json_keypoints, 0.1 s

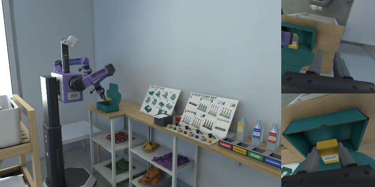R 435 27 123, 42 -2 -91, 4 100 -1, 48. L 370 226 312, 17 0 -98, 1 100 0, 30. Base. Camera -615 -1943 602, 60 77 -19, 79 -62 0
{"right": {"points": [384.7, 29.6, 232.0, 434.2, -7.1, 123.6, 436.7, 60.7, 123.1]}, "left": {"points": [348.9, 226.6, 430.2, 369.7, 251.3, 312.0, 369.4, 201.5, 312.0]}, "base": [0.0, 0.0, 0.000]}

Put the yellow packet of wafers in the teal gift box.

{"right": {"points": [389.3, 80.5, 209.7, 439.1, 49.5, 101.1, 441.7, 107.5, 101.3]}, "left": {"points": [348.7, 226.5, 430.3, 369.6, 251.1, 312.1, 369.3, 201.3, 312.2]}}
